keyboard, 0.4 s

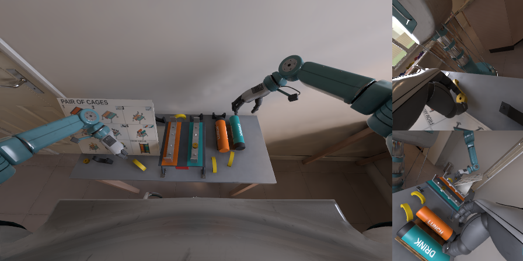R 222 454 398, 0 100 0, -100 0 -1, 64, tips 15 7 124, 24 86 125, 7 86 125. L -358 605 246, -1 100 0, -82 0 57, 10, tips 16 -30 124, 16 -64 125, 6 -44 64. Base. Head 0 57. Camera 1447, 0 84 54, 100 0 0

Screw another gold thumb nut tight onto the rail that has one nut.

R> x1 L> d79 r42 w16 q6 x10
